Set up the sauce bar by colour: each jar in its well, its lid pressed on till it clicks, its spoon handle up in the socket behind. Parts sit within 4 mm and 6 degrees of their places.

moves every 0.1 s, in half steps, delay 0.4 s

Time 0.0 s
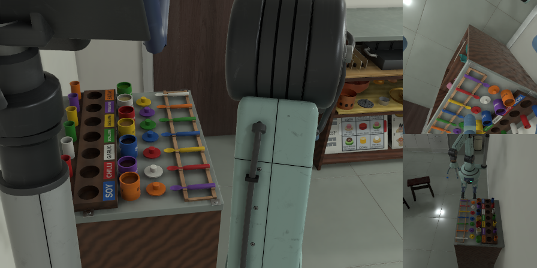C535 R541623424500600500401500486142t500418647i571541647m429541647e520542342

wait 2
B501498502
B501496504
B502495505
B503494507
B503492509
B503490511
B504488512
B505487514
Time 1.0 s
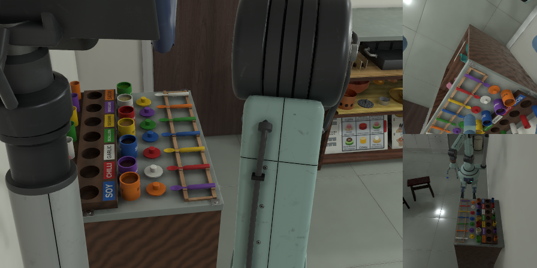C535 R541623426500600501401500484142t500418647i571541647m429541647e521542343

B506485515
B507483517
B507482519
B507481521
B508480522
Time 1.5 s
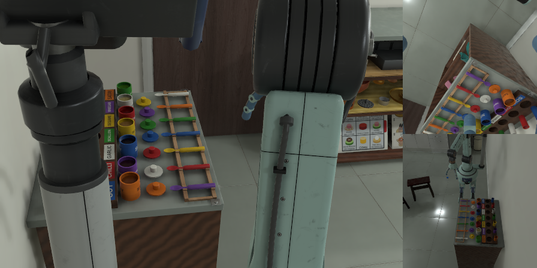C535 R542623430500600501402500480142t500418647i571541647m429541647e527542346

B509478523
B509477525
B509476526
B510474528
B511472529
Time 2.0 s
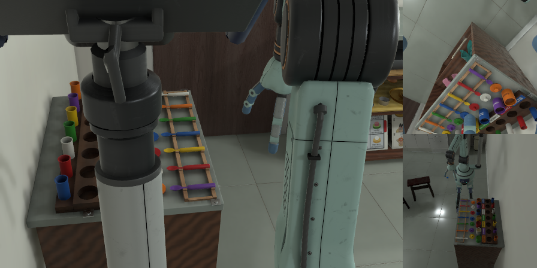C535 R544623438500600501404500472142t500418647i571541647m429541647e536542353

B512471530
B512471531
B512470533
B513468534
B513467535
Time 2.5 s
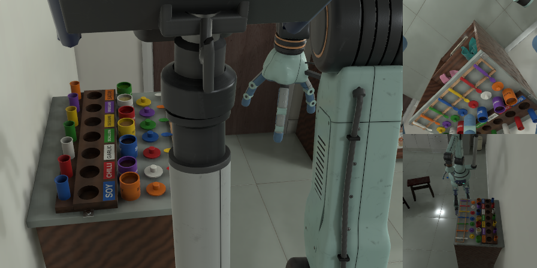C535 R546623449500600500408500461142t500418647i571541647m429541647e546542363

B514466536
B514466537
B514465537
B515464538
B515464539
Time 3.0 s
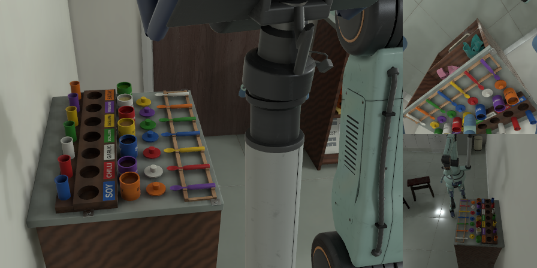C535 R546623460500600500413500450142t500418647i571541647m429541647e558542376

B515463540
B516462541
B516461542
B516461542
B516460542
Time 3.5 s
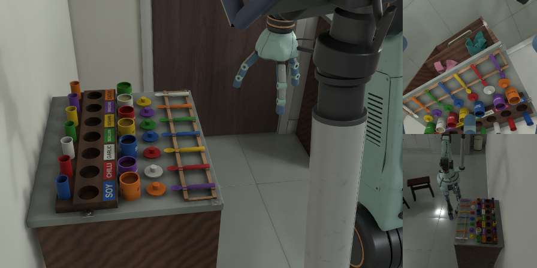C535 R544623476500600500423500437142t500418647i571541647m429541647e569542392

B516460542
B517460543
B517460543
B517460543
B516460543
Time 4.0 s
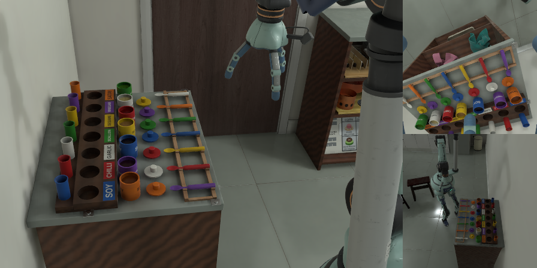C535 R540623491500600500434500425142t500418647i571541647m429541647e577542412

B516460544
B517460543
B517460542
B516460542
B516461542
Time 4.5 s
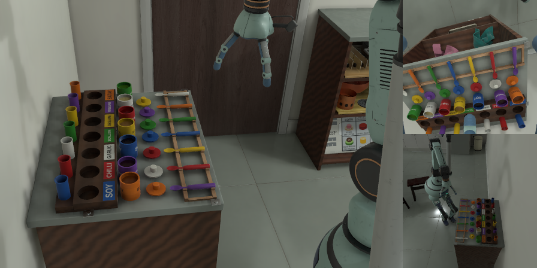C535 R534623505500600500447500415142t500418647i571541647m429541647e583542433

B516461543
B516461542
B516462541
B516462540
B515463539
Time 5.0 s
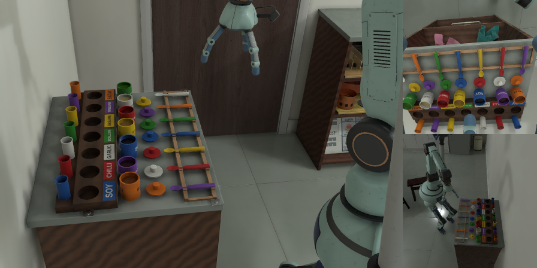C535 R526623516500600500460500408142t500418647i571541647m429541647e585542455

B515464539
B514465538
B514465537
B514466536
B513467535
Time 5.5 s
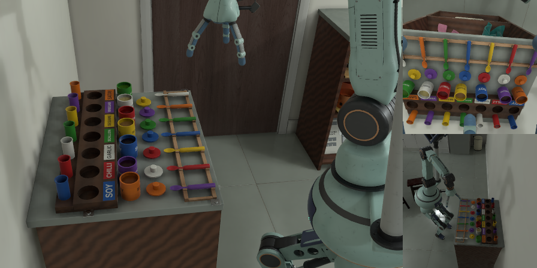C535 R516623527500600500475500403142t500418647i571541647m429541647e584542476

B513468535
B512469533
B512470532
B512471530
B511472530
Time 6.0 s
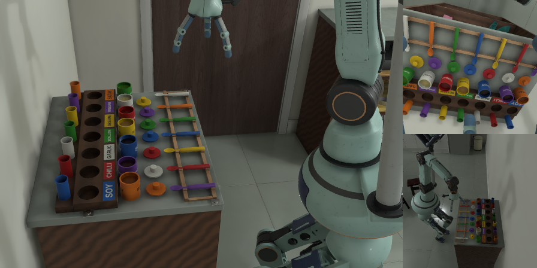C535 R505623535500600500488500401142t500418647i571541647m429541647e580542494

B511473529
B510475527
B509476526
B509477524
B509478523
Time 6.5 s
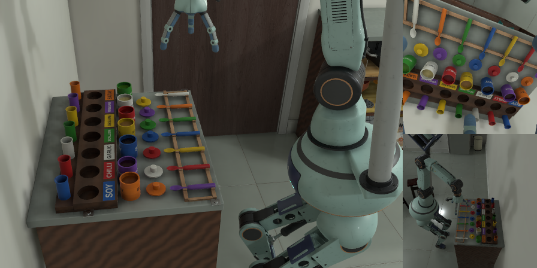C535 R496623541500600500500500400142t500418647i571541647m429541647e574542509

B508480521
B507482519
B506483518
B506485517
B505487515
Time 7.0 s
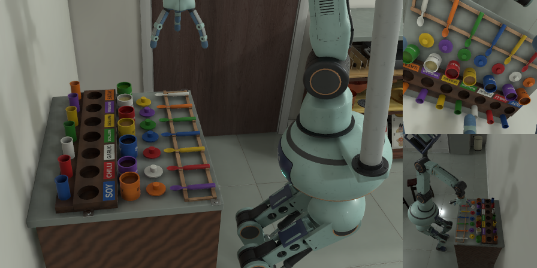C535 R487624545500600500510500400142t500418647i571541647m429541647e569542520

B505488513
B504489511
B503491509
B503492508
B502494506
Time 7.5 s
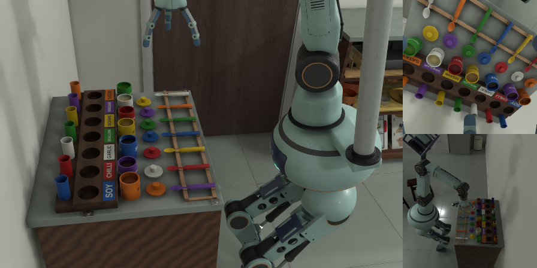C535 R482623546500600500515500401142t500418647i571541647m429541647e565542527

B502496504
B501498503
hold
hold
hold
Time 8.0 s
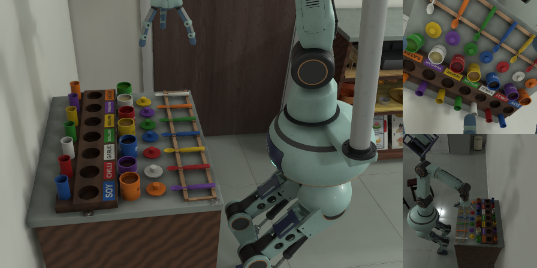C535 R480623548500600500518500402142t500418647i571541647m429541647e563542530

hold
Rt500501500i499500500m501500500
R498500500t500512500i490494500m510494500
R496502498500502500500
R490512496500506500500t500511499i491495499m509495499
R482522494500510500500t500507499i491495499m509495499
R478528492500512500500t500506500i490495500m510495500
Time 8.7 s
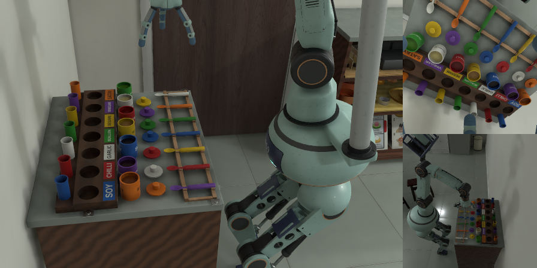C535 R480623547500600500518500402142t500421647i568540647m432540647e563542530

R478532492500512500500t500505500i490494500m510494500
R478532492500512500500t500506500i489494500m511494500
R478534490500512500500t500507500i490494500m510494500
R476534490500512500500t500508500i490494500m510494500
R478534492500512500500t500508500i490494500m510494500
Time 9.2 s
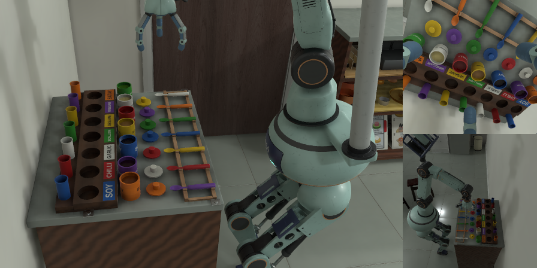C535 R475629546500600500509500400108t500436647i552530647m448530647e558543531

R478532494500512502500t500508500i496497500m504497500
R478532492500510502500t500509500i496497500m504497500
R478534492500510500500t500509500i497498500m503498500
R478534492500512500500t500502500i495497499m505497499
R478534492500512500500t500512498i482490495m518490495
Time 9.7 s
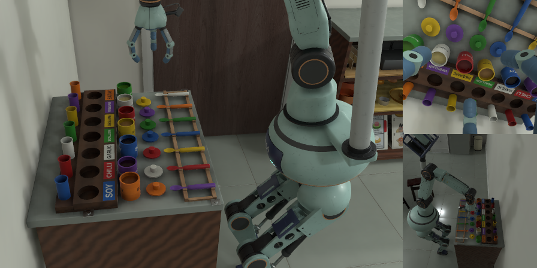C535 R469639544500600500498500400079t500447646i539522647m461522647e550546531

R480534492500512500500t500503500i497499500m503499500
R480534492500510500500t500515497i486492496m514492496
R478534492500510502500t500499501i509505502m491505502
R478534492500512502500
R480534492500512500500
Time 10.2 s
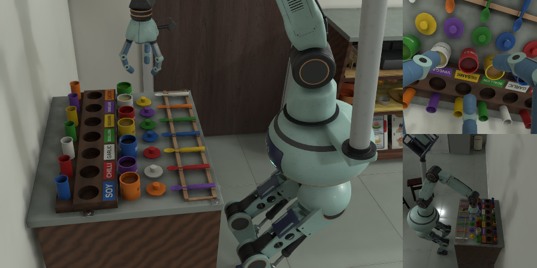C535 R463648541500600500487500401052t500460646i527515644m473515644e541550532

R480534492500510500500i505503501m495503501
R478536494500510500500
R480536494498512500500
R480536492498512500500
R482534492500510502500
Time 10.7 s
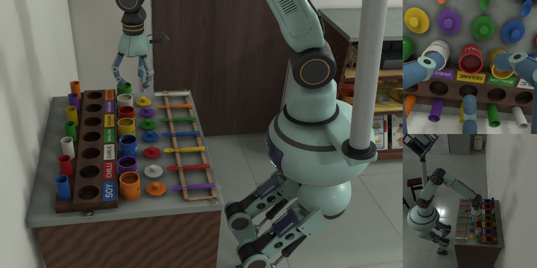C535 R456658539500600500476500403066t500459647i535520646m465520646e534554532

R484532494500508502500
R492520498
R496510500
hold
hold
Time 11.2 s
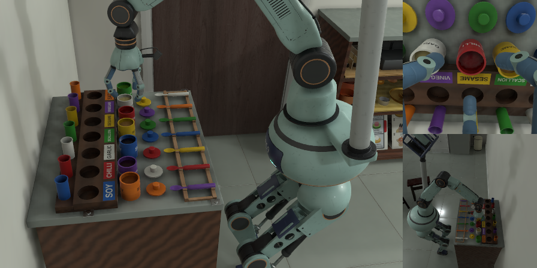C535 R452667537500600500467500405066t500459647i536520646m464520646e526560532

hold
R498506498502498500500
R494514496502496500500
R492528496
R494540496500498500500
R496548498500498500500
R498548498500498500500t500506500i495497500m505497500
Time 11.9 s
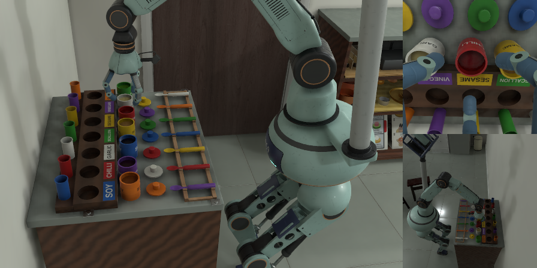C535 R451669537500600500468500405066t500459647i536520646m464520646e525561532

R500536500t500512500i490494500m510494500
R500522500t500512500i490494500m510494500
R500510500i493496500m507496500
R500504500t500507498i491495497m509495497
R500504500t500518492i477487489m522487489
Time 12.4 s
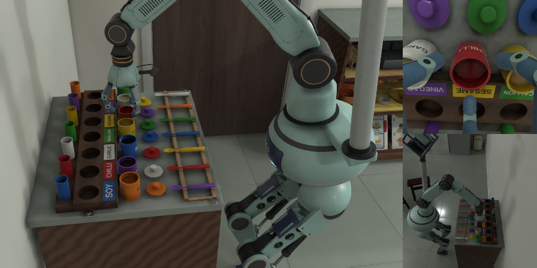C535 R450680536500600500470500405062t500462647i534519647m466519647e519566532

Rt500528485i466480478m534480478
Rt500529485i465479477m535480477
Rt500528486m534480478
R500496500
R500482500
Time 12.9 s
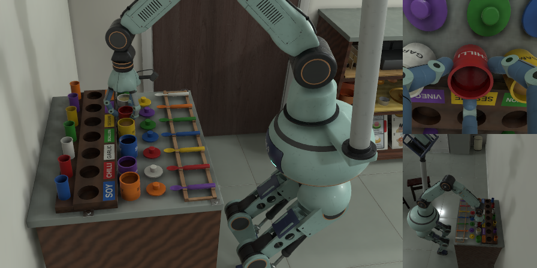C535 R450683537500600500470500405043t500471646i526515646m474515646e518567532

R500462498
R500436492500498500500
R496416482500496500500
R490422460500490500500
R483444436500484500500
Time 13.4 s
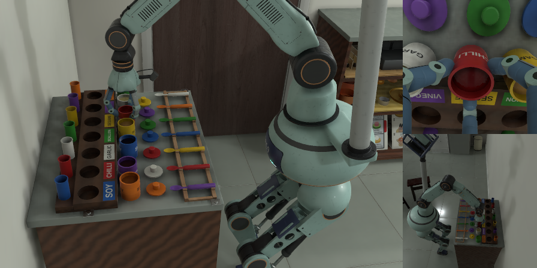C535 R450680536500600500470500405042t500472645i526516646m475515645e520565532

R477470412500478500500
R475488398500476500500
R475502396500474500500
R473510394500474500500
R475516394498474500500
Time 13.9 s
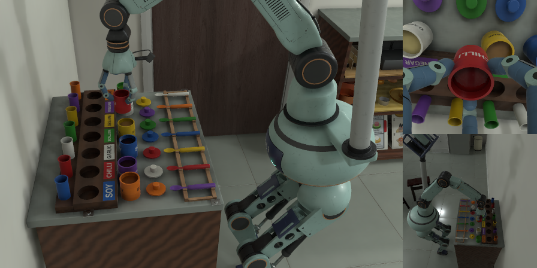C535 R446662523499600501482500402042t500472645i526516645m475515645e525561526

R475518394498474500500
R475520396500474500500
R473524396500474500500
R477528406498476500500t500527487i466478478m534481479
R481528422498480500500
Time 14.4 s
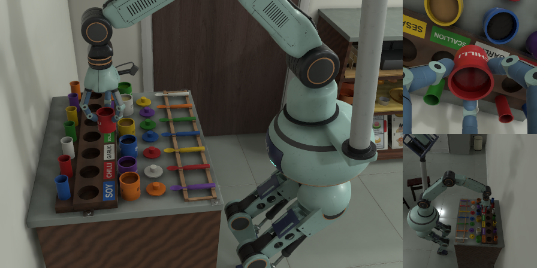C535 R440664497500600501504501400042t500472645i526516645m475515645e517570515

R490522454
R496516484498496502500
hold
R500500500
hold
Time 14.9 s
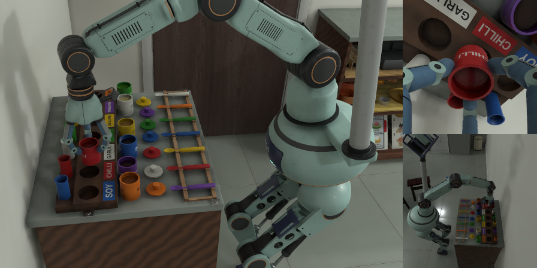C535 R434672471500600501525501403042t500472645i526515646m475515645e510583503

R500500500
R500502502
R502508500
R502518498502500502500
R500522498
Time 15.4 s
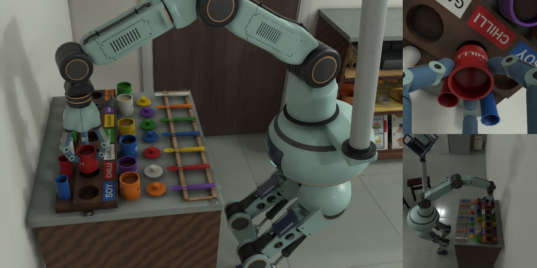C535 R433673471499600500525500403042t500472645i526515646m475515645e510583503

R500524500
R502522500
R502518500
R500514500
R500510500
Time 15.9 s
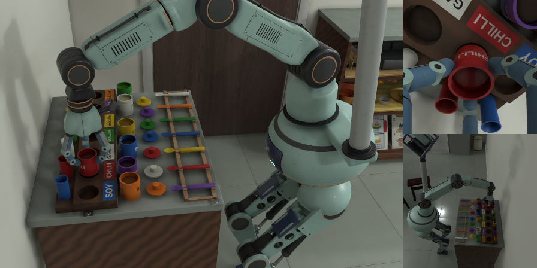C535 R434677471499600501525501403042t500472645i526515646m475515645e510585502

R500504500
R500502500
hold
hold
Rt500514495i481487492m519489492
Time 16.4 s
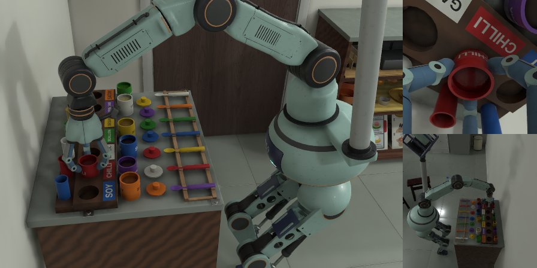C535 R434681471499600501525501403042t500472645i526515646m475515645e509586502

R500500500t500499500i499500500m501500500
Rt500498500i502501500m498501500
Rt500496500i503502500m497502500
Rt500494500i505503500m494503500
Rt500492500i506503500m493504500
Rt500495501i504502501m495502501
R500494500
R502478500
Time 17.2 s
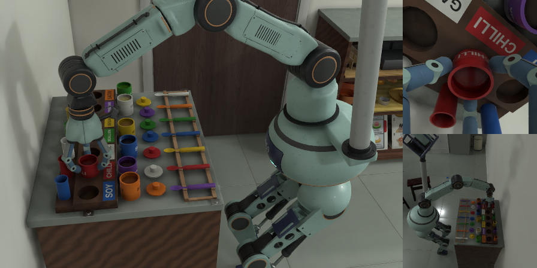C535 R434681471499600501525501403051t500467646i530517646m472517646e509586502

R510462500500496500500
R526450500500492500500
R546450504500486498500
R570468505500480498500
R584492507500476498500
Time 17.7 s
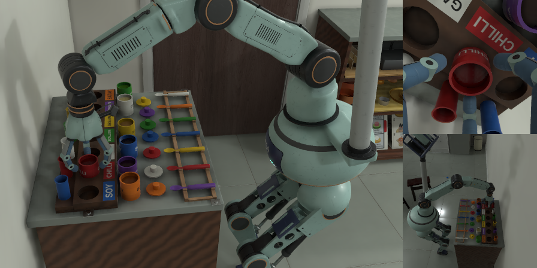C535 R435675471498600501527501404061t500462647i534519647m467519647e510583503

R584516505500474498500
R570528503500478498500
R540524504500488498500
R516514502
hold
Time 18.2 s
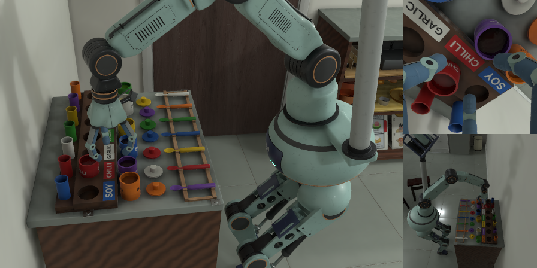C535 R455672472499600500546501411061t500462647i534519647m467519647e523568506

hold
hold
R500514500
R500528500498500500500
R500532500
R500530502t500506500i494497500m505497500
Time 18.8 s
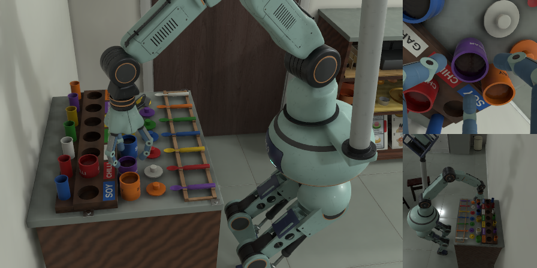C535 R459674472500600500549500413061t500462647i534519647m467519647e524566506

R498520502t500512500i489494500m511494500
R498512500t500509500i492496500m508496500
R500506500t500508498i489494497m511494497
Rt500518492i476486488m523487489
Rt500528486i465479477m535480478
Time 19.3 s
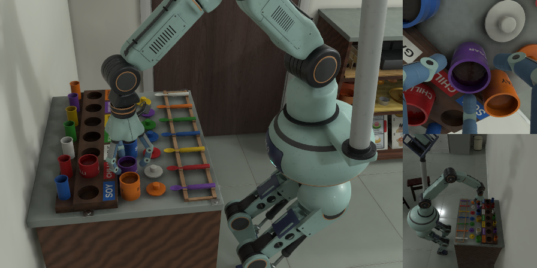C535 R459681472500600500549500413056t500465647i531518647m469518647e522569505

Rt500529485i464479476m536479476
R500502500
Rm535480477
R500498500
R500484500
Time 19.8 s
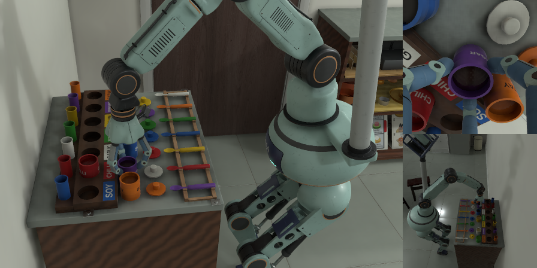C535 R458682472500600499549500413043t500472646i526515646m474515646e522569505

R498464504
R492436516
R484418530
R475420552
R465434572500498500500
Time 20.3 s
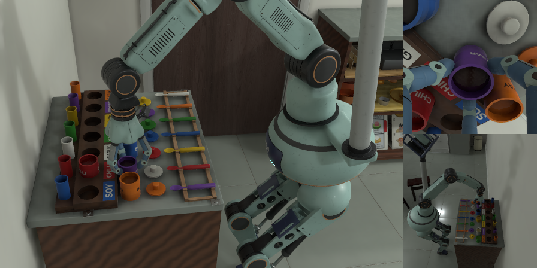C535 R458680472500600500549500413042t500472645i526515646m474514646e523567506

R459454588
R455470594500498500500
R451486599502496500500
R451498599
R453506600500498500500m536481477
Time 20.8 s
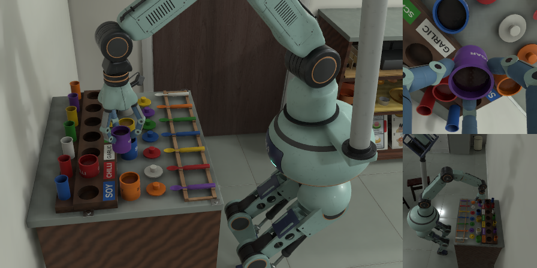C535 R452661486499600499550499413042t500472645i526515646m474514646e526562514

R453512600500498500500
R451518599
R451524599502498500500
R453528598
R457530594500498502500
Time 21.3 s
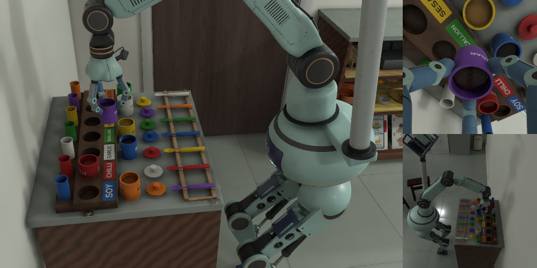C535 R438660516500600499552499415042t500472645i526515646m474515646e519567524

R457534590500498502500
R461536580
R475528552
R488516526
R496506508
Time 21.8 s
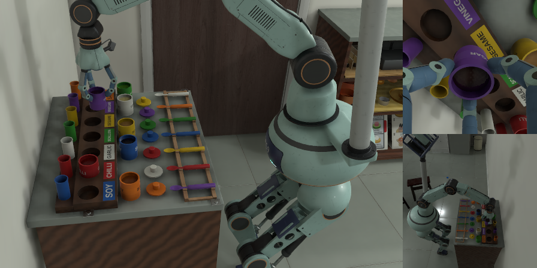C535 R426667540500600499554499416042t500472645i526515646m474515646e508579535

hold
R500500500502498500500
hold
R500500498500500500500
hold
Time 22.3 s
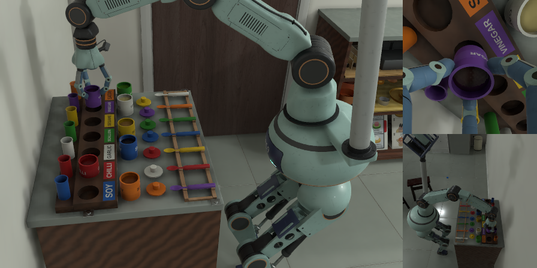C535 R421672550500600499554500416042t500472645i526515646m474515646e504585539

R498508500
R498518500502500500500
R498524500t500526487m536482477
R498524500
R500520500
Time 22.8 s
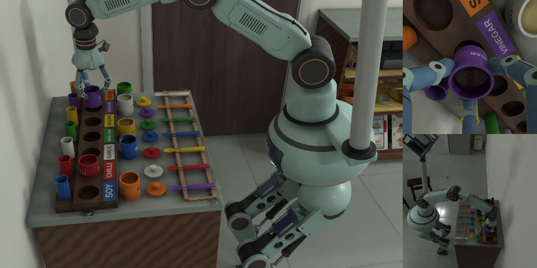C535 R421672550500600500554500416042t500472645i526515646m474515646e504586539

R500518500
R500514500
R500510500
hold
R500502500
